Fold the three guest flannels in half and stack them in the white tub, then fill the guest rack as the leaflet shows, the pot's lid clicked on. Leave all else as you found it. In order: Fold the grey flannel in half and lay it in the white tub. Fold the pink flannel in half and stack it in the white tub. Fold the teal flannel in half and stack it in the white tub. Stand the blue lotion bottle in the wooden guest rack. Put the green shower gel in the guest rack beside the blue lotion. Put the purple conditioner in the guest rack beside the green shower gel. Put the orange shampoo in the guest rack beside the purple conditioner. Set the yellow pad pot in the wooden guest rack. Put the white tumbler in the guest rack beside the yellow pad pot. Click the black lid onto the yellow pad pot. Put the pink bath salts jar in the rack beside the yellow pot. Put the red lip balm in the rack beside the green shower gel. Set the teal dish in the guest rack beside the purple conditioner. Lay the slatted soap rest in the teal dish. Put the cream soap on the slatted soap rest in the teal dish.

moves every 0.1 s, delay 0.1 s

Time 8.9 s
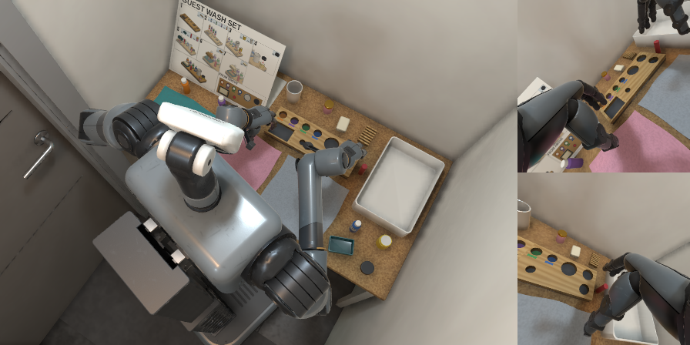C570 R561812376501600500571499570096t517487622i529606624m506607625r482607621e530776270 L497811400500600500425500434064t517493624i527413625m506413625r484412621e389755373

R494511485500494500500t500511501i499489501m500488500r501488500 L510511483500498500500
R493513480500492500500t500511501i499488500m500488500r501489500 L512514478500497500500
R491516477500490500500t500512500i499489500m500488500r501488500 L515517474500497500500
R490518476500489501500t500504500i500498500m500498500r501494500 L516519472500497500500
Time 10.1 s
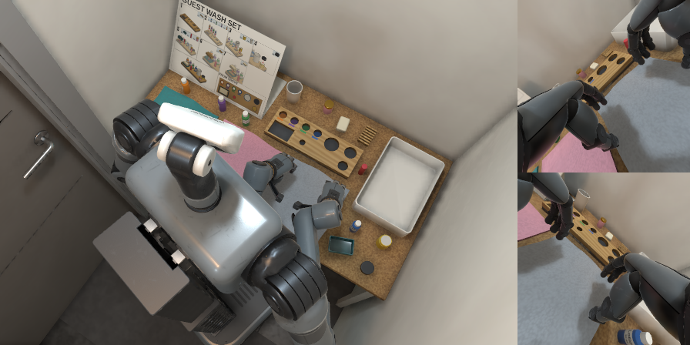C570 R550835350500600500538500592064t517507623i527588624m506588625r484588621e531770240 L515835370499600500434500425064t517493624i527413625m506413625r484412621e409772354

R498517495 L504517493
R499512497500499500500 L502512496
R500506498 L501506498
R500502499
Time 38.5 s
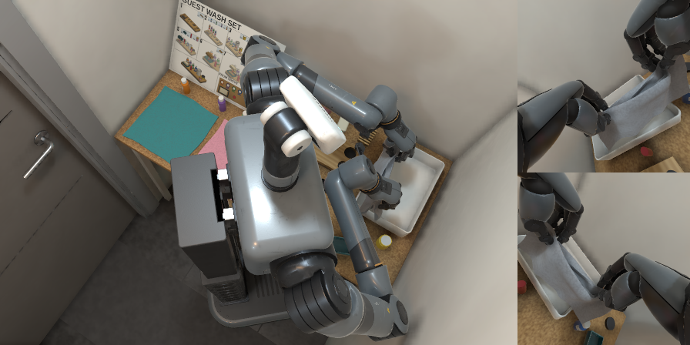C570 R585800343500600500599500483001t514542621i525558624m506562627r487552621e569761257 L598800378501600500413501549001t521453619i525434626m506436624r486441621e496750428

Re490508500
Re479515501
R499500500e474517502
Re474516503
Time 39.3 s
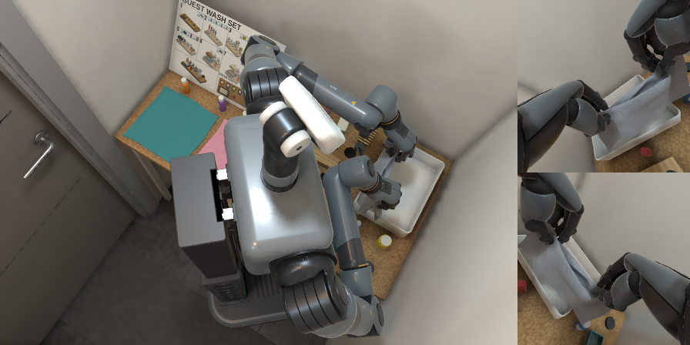C570 R585800343500600500599500483001t514542621i525558624m506562627r487552621e558768258 L598800378501600500413501549001t521453619i525434626m506436624r486441621e496750428

R500500501 L501500501
R501501504 L503501504500502501500
R503503508500500501500 L505503507501503501500
R505506512501500503500 L509506510501504502500
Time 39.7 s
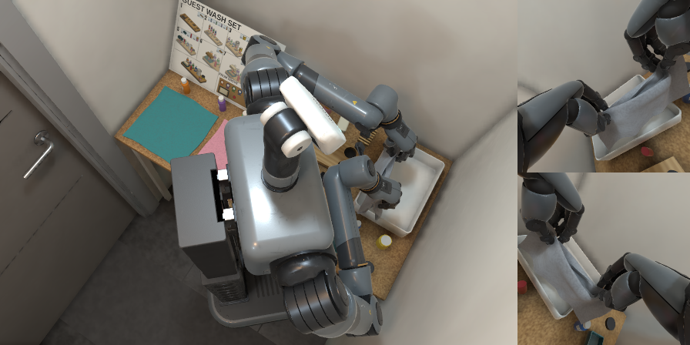C570 R585800344500600500599500483001t514542621i525558624m506562627r487552621e557769259 L599800378500600500414500550001t521453619i525434626m506436624r486441621e497749428

R506506515501500503500 L511507512501505502500
R506506515500500502500 L512507513501506502500
R505506515500500502500 L511506513502506502500
R504507515501500503500 L510506513502505502500
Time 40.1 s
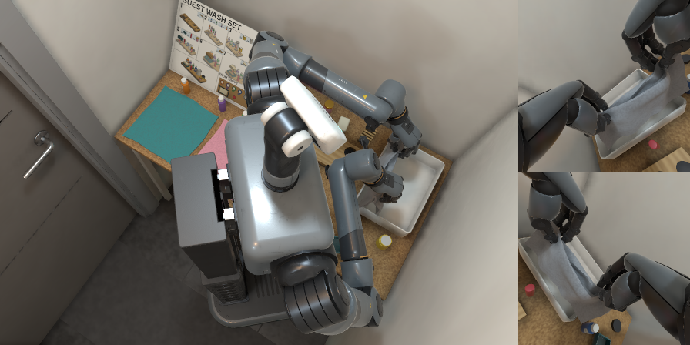C570 R588803350496600500598504483002t514542621i525558624m506562627r487552621e558768266 L604803384497600503418496557001t522453619i525434626m506436624r486441621e504747430

R505506515501500503500 L510506513501505502500
R505506515501499502500 L511507513501506503500
R505506514501499502500 L511506512502505503500
R504504510500500502500 L508504509501504502500
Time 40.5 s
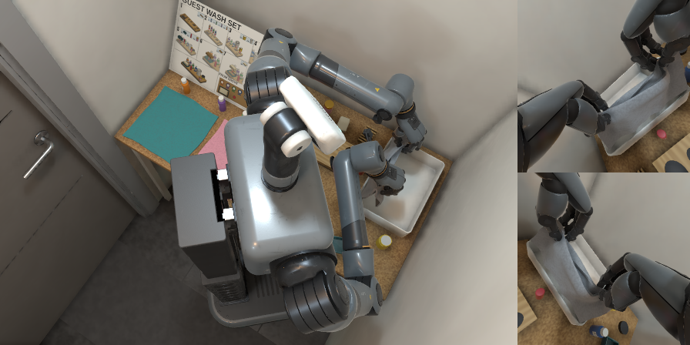C570 R590806357492600502598508484002t514542621i525558624m506562627r487552621e558767271 L608806390494600505423492563001t522453619i525434626m506436624r486441621e511745431

R502502506 L505502505
L502501502501501500500
L500499500
hold
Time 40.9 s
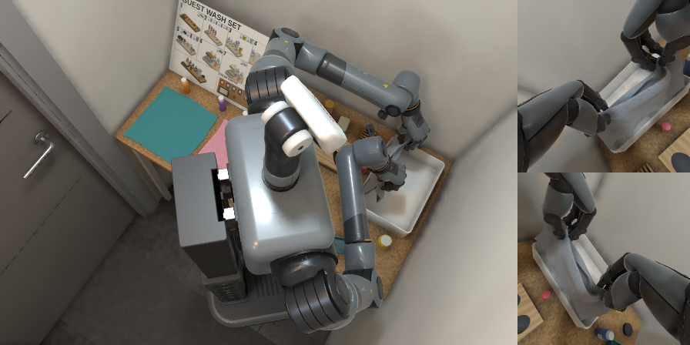C570 R591807360490600501598510484002t514542621i525558624m506562627r487552621e558767273 L610807392493600506425490565001t522453619i525434626m506436624r486441621e512745431

hold
hold
hold
hold
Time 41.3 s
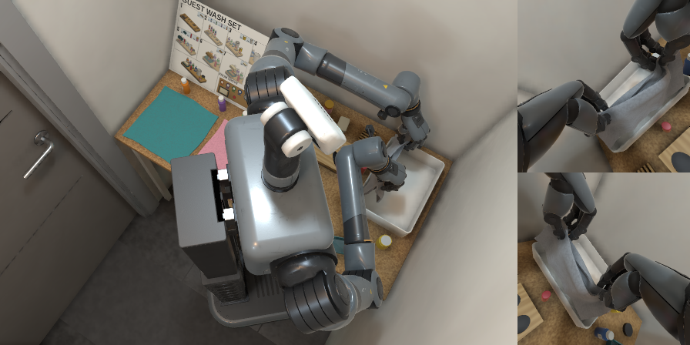C570 R591807359491600501598510484002t514542621i525558624m506562627r487552621e558767273 L610807392493600507425490565001t522453619i525434626m506436624r486441621e512745431

hold
R500503499 L500503500
R500506499501500501500 L500506500
R500510499501500502500e501500497 L500509499500500501500
R500512498500500502500 L500512498501500502500
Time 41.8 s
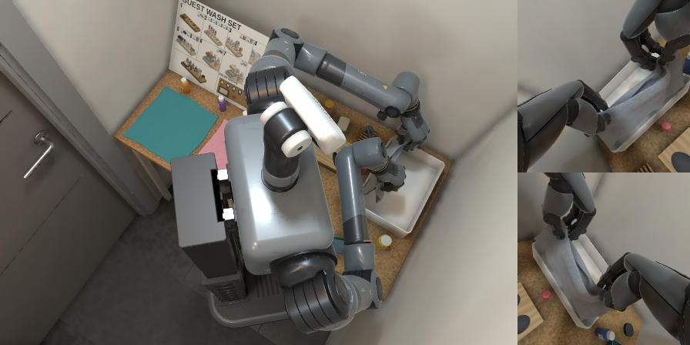C570 R591809359490599502598511484002t514542621i525558624m506562627r487552621e558767272 L610809392493599507425490565001t522453619i525434626m506436624r486441621e512746430

R500514498 L501514498
R499515499500500502500 L500515499501500501500
R499516500 L499516500501501501500
R498516500 L499516500501501501500
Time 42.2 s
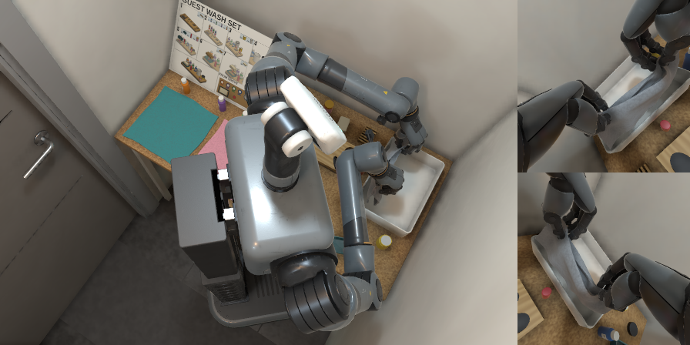C570 R591814359487599502598513484002t514542621i525558624m506562627r487552621e558768272 L610814391490599508425488565001t522453620i525434626m506436624r486441621e514748429

R499516500 L499515500
R500515499 L500515500
R501515499 L501515499
R502514498 L503514498
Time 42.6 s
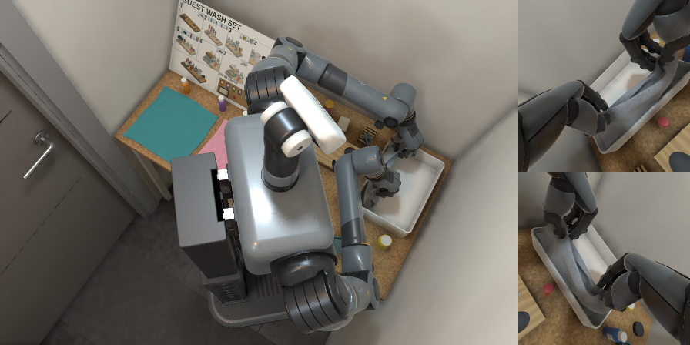C570 R590821359487599502598513484002t514542621i524558624m506562627r487552621e556768272 L610821391490599509426486565001t522453620i525434626m506436624r486441621e515750427

R504513497 L505513497
R506514495 L506513496
R508513495e504498496 L508512495
R509512494 L509512494
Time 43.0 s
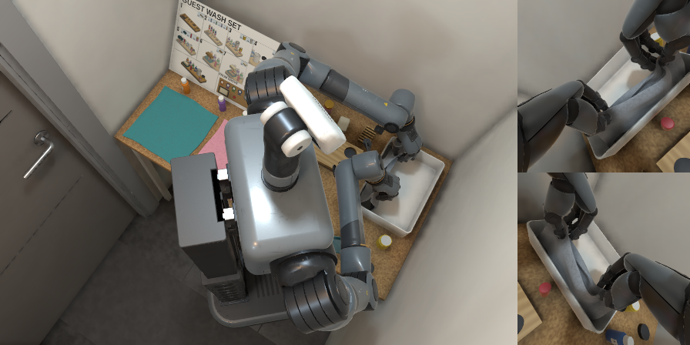C570 R593828357487599502598513484002t514542621i524558624m506562627r487552621e556768271 L612828390490599509426486565001t522453620i525434626m506436624r486441621e518753423

R509511494 L509511494
R509511494501500501500 L510511494
R510511493 L510510494
R511511492500500500500 L510510494
